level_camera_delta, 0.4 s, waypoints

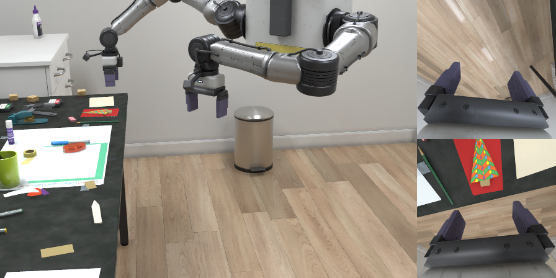R -401 600 2368, 0 100 0, -2 0 100, 94. L -13 501 1630, 0 100 0, -78 0 62, 94. Base. Camera 1485, -1 34 94, 100 2 0

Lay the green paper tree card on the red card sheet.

done
